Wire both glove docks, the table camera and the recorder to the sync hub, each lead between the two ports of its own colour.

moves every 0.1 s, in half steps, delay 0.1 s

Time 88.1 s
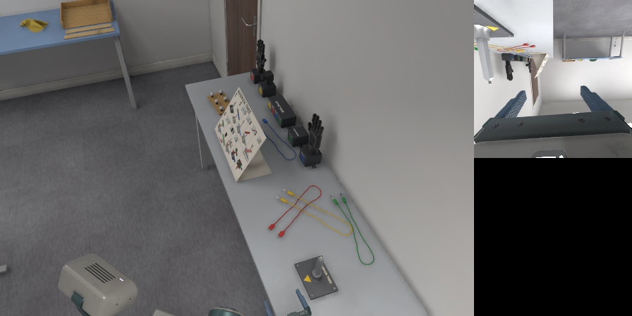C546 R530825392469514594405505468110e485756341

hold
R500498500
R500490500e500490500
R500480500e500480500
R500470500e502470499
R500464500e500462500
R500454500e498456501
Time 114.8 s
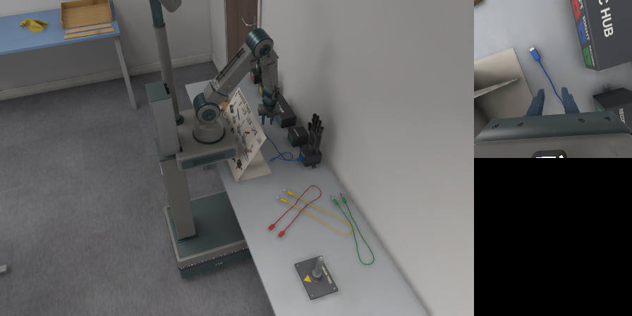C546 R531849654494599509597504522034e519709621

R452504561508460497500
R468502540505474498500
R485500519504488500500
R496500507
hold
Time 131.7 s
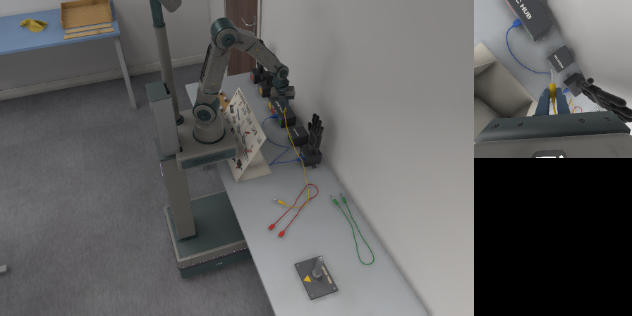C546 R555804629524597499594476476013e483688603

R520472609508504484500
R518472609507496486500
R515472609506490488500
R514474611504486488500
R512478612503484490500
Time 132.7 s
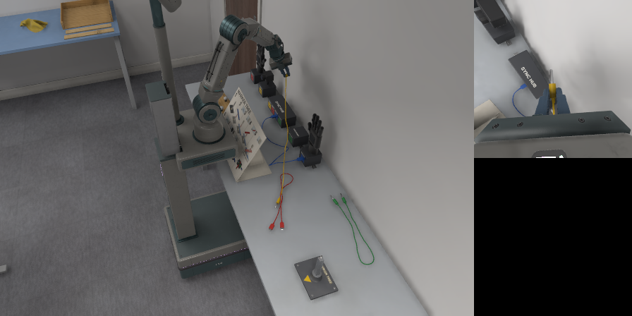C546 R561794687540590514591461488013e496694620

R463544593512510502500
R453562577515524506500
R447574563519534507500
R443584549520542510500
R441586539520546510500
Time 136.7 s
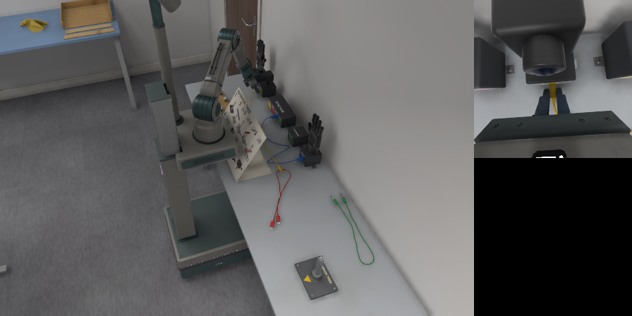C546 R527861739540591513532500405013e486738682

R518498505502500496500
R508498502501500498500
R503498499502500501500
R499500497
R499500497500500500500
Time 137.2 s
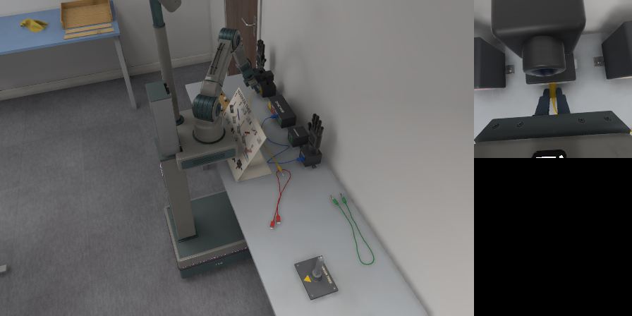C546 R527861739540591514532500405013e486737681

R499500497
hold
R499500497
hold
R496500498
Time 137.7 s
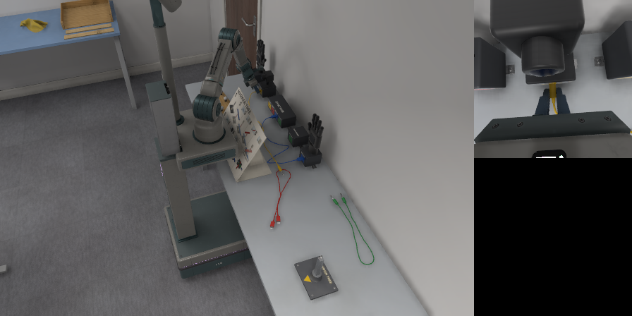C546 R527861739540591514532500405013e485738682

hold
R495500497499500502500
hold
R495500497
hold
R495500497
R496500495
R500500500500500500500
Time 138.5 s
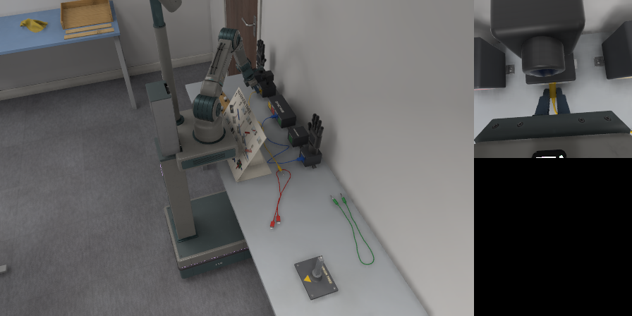C546 R527861739540591513532500405013e485737682

hold
hold
hold
R498498499500500500517
hold
R501500498
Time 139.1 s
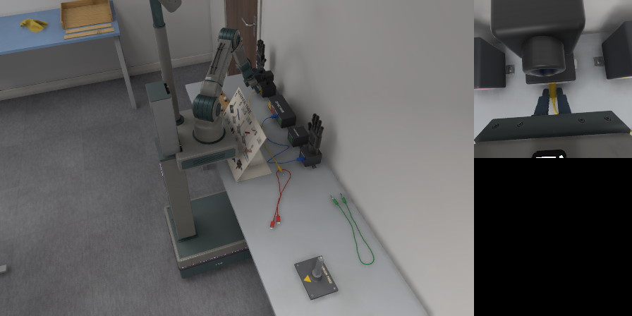C546 R527861739540591513532500405030e485737682

hold
R500498500
R495480497
R491460491501500503500
R495442466506506510500
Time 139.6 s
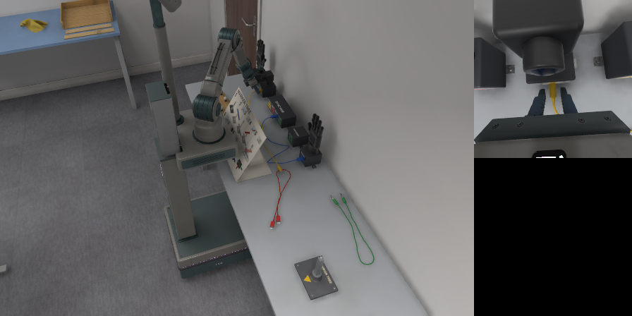C546 R527858739540591513532500405030e485734680

R504436432510512519500
R511442400516516526500
R518456379518520530500
R519470368516524531500
R521476364510528528500
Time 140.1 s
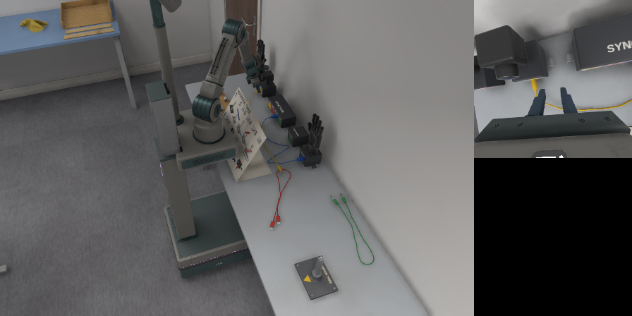C546 R528845716524595521517517403030e497714658

R522484363505530525500
R523490361501532521500
R524496359495534518500
R522500358493536514500e535480410
R523504356491538513500e530486416
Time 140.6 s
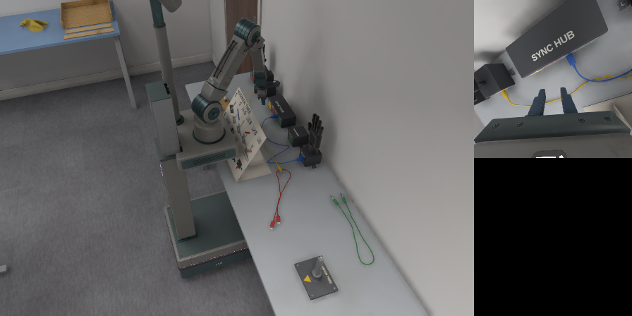C546 R533842680511598518486519403030e509706632

R525504357490542515500
R522506358488544519500
R521506360489546521500
R522506358489550521500
R522506358489552521500
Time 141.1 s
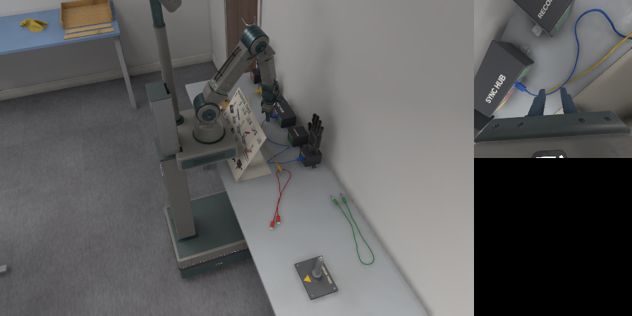C546 R539843643500600507447506415030e516704609

R522506358485552515500e512504430
R522506358482550509500
R524508359479548498500
R526508358475546487500
R526508367473542479500
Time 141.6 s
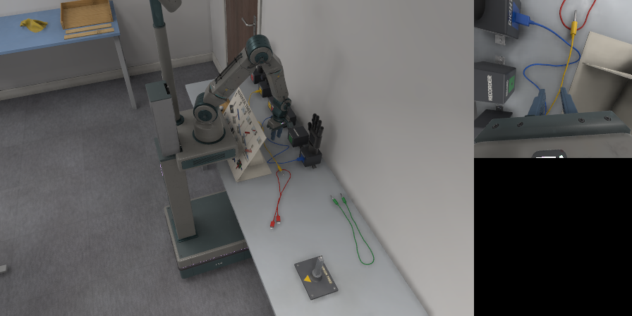C546 R544845606493600494415491448030e517705599

R524506380474536475500
R519504411481526481500
R513502441487516486500
R509500471491508491500
R505500491
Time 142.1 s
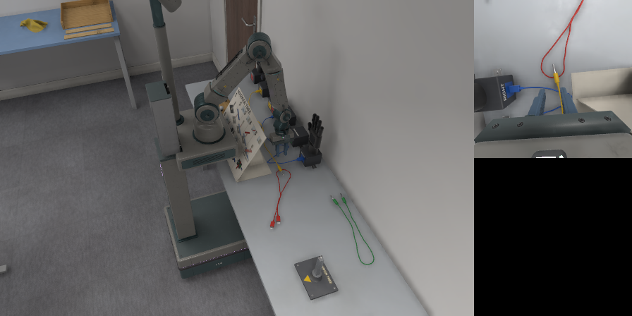C546 R549846582505597478404499472030e519706607

hold
hold
R496520495506492501500
R490542493510486503500
R489558490512482504500
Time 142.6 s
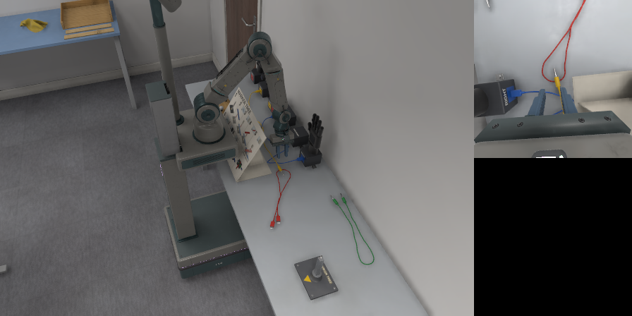C546 R548848581506598480405500469030e522709605

R491560491512482504500
R492554494510486503500
R497546494506492501500
R499534497
R498524499
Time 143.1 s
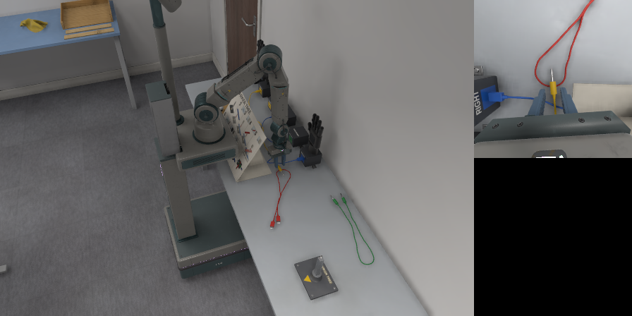C546 R547862579505599488409500459030e532719599

R500512500
R501504498
hold
R500500500500500500470
hold
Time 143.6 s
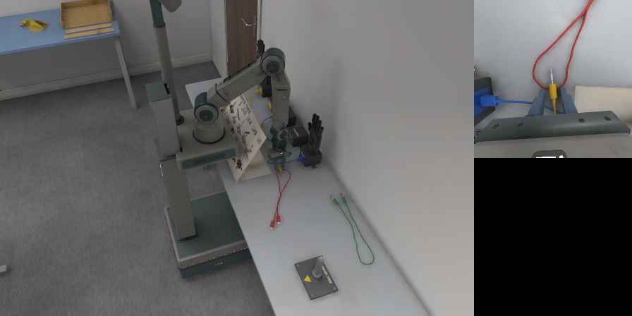C546 R547865579506599488409500459030e533720600

hold
hold
R498498499
R500490500
R500482500
R499472502
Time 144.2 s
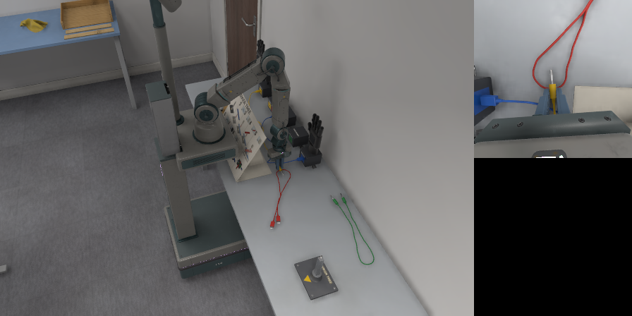C546 R547863579506599488409500459012e532719599

R499468502
R499476502
hold
hold
hold
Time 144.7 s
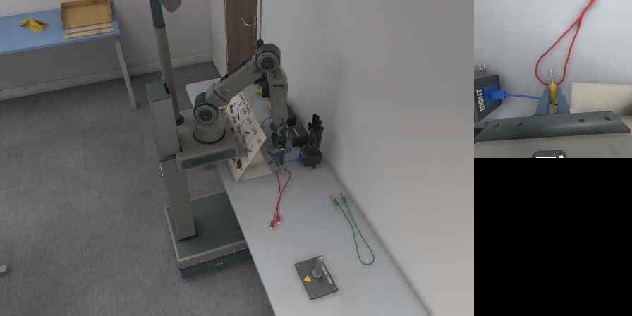C546 R546858579506599488409500459012e528714598

R501482507502496501500
R503464520503490504500
R505454550507480508500e457464453
R509458582511468510500e464474452
R510470602511464508500e480484478
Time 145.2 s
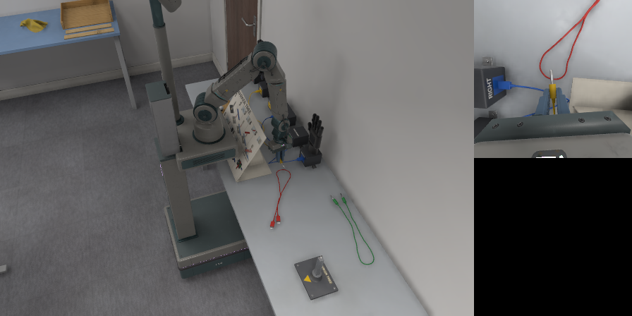C546 R547851587503600492414498449012e521708591

R504484615512464504500e494494512
R498494621511466497500e502498539
R495500622510468494500e504498558
R490502619509468491500e502500575
R487502620507466490500e497500584
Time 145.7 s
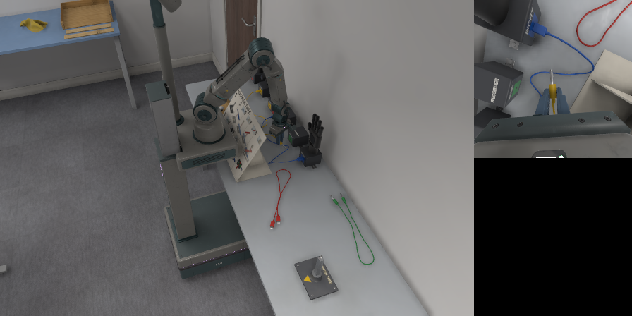C546 R548848616504600501434504425012e520707602

R482500617506462489500e488498588
R478500617506456489500
R472498614506452489500
R470496615505448487500
R468494610501446485500
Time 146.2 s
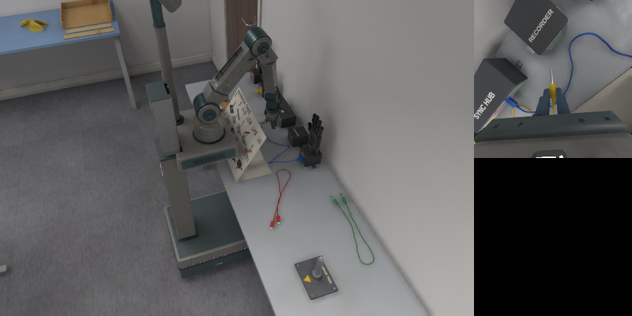C546 R542848647512599510468513406012e514707626

R467494607498446483500
R473496596495452479500
R478498586491460477500
R482500578491466478500
R483502572489470478500
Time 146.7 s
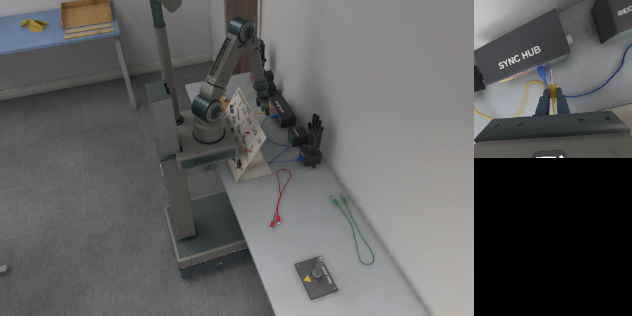C546 R536848672523596513512510401012e493709654

R487504563489474478500
R491504547492482485500
R495502527496490491500
R500500509498496495500
hold
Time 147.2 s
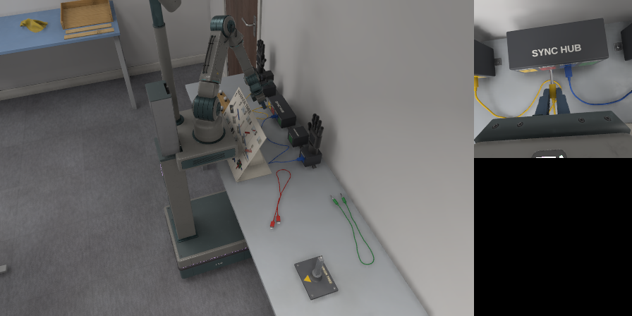C546 R534848684534593511530501405012e477714667

hold
hold
hold
R498502504
R494514515
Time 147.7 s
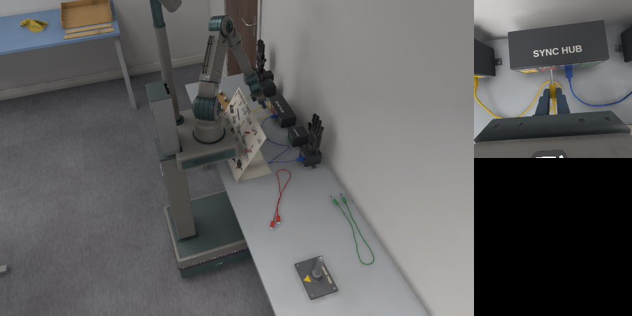C546 R534848684535593511530500405012e477714667

R491526527
R487536538500498500500
R486538545
R487538543500498500500
R489536539
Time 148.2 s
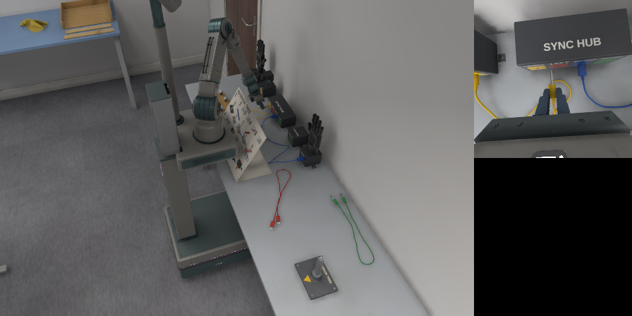C546 R531856693535593511531500405012e475723675

R498526530
R507514522
R516506513
R519502507
R521500507
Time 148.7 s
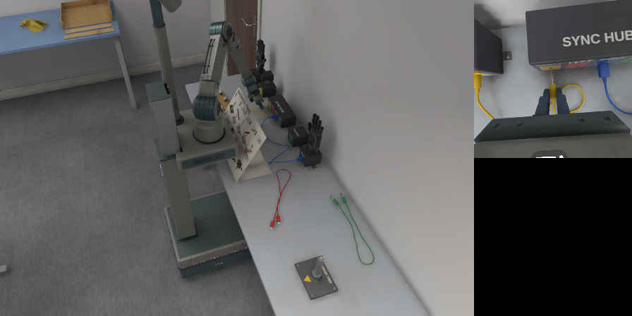C546 R532861699535593511531500405012e478727678

R524498506
R522500505
R524500506
R528500508501500498500
R530500507502500496500
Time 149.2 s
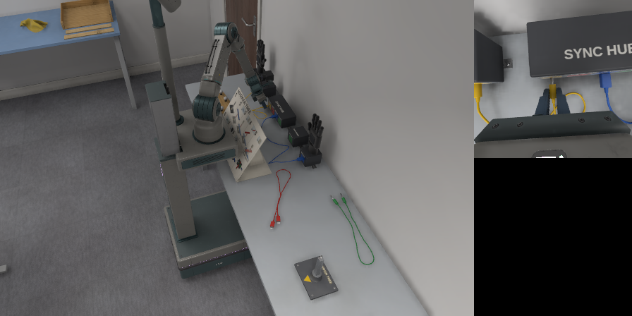C546 R536861701534593511531500405012e484727676

R534500509503500495500
R534500509504500493500
R526500507
hold
R512500502501502498500
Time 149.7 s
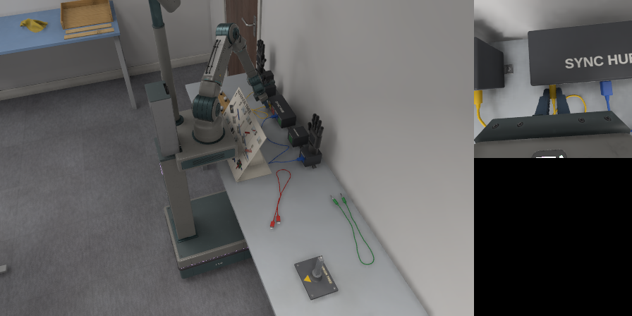C546 R539861702535593512532500405012e485728676

R504500500500502500500
R497500496
R494500495500500500500
R494500495
R494500495
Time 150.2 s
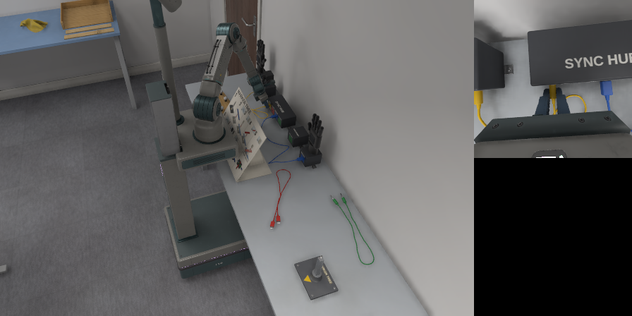C546 R539861702535593512532501405012e484727676

hold
R494500495
R498498499500500500500 B500500500
hold
hold
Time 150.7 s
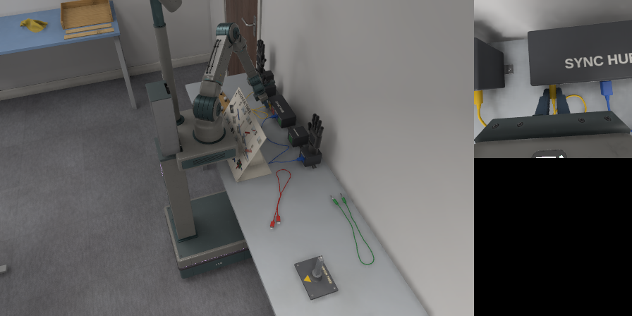C546 R539861702535593512532501405012e484728676

hold
R500500500
hold
hold
hold
R500500500500500500522
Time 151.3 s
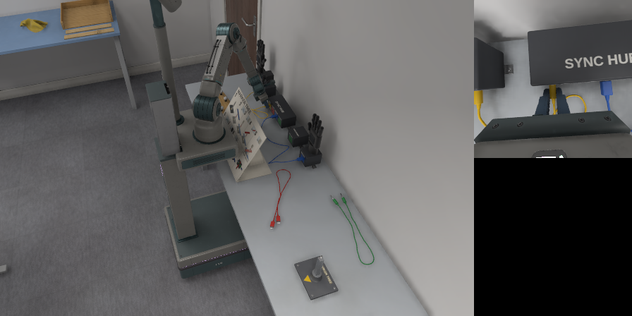C546 R539861702535593512532501405012e484728676

hold
hold
R496486495499500502500
R490466493499502502500
R491452469500510504500
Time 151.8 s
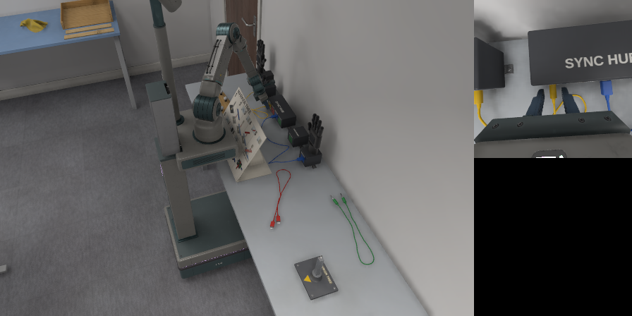C546 R538859701534593512532501405034e485724673

R496448435500520509500
R504458401500530513500
R512472378502538514500
R516486369501540516500
R522490367501540516500
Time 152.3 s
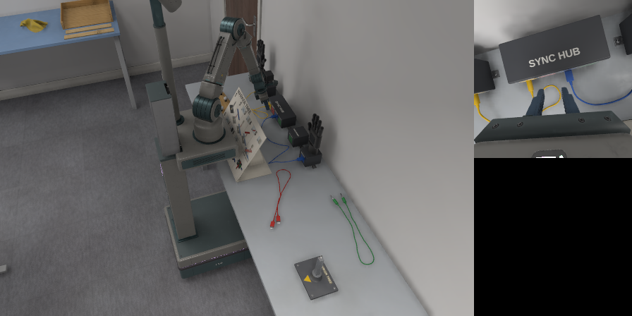C546 R539849679528596505508503400034e495711656

R529492366500540513500
R535492367497538510500
R538492371497538510500
R542494371497538510500
R543494369496538507500e549494406
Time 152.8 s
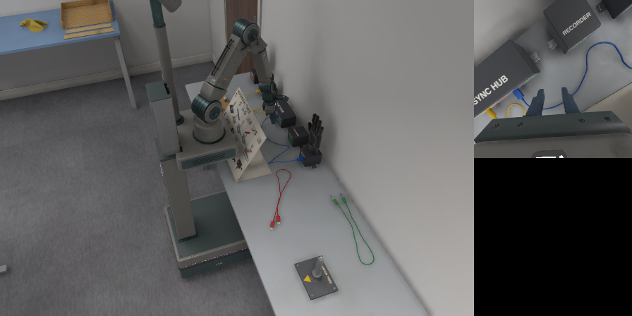C546 R547847645517598497472502404034e510706633

R542494371497538505500e541496408
R536496370497542505500
R529498366497546505500
R518500365495552504500
R507500364495556504500
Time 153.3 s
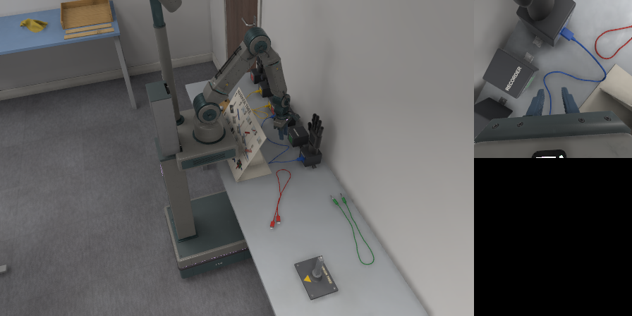C546 R555846611509599489438497421034e518706611

R496502365495562504500
R482504365496564503500
R472506366495566502500
R464506369493566501500e509510448
R462506370491562500500e508510450
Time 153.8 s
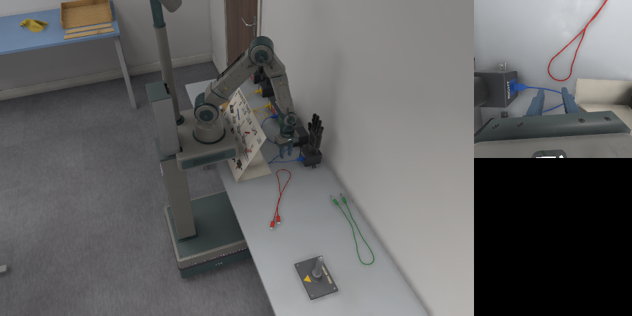C546 R551847576498599483406493468034e521708596

R459506371489558499500e508512450
R457506370489552499500
R456504371488546498500
R462502370488538496500
R466502370488530496500
